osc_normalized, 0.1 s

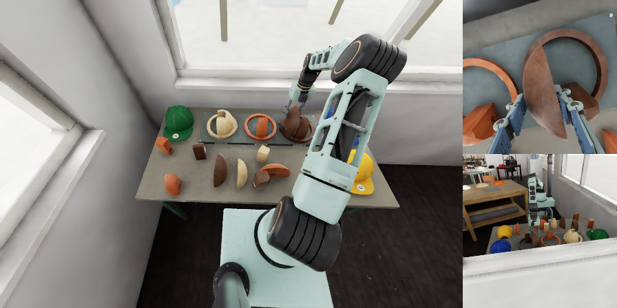R 635 -170 123, 0 0 -100, 1 -100 0, 50. Base. Camera -10 137 731, 53 2 -85, 4 -100 0

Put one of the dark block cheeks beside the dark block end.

[0.003, 0.000, -0.017, 0.000, 0.000, 0.000, 0.47, 0.000, 0.000, 0.000]
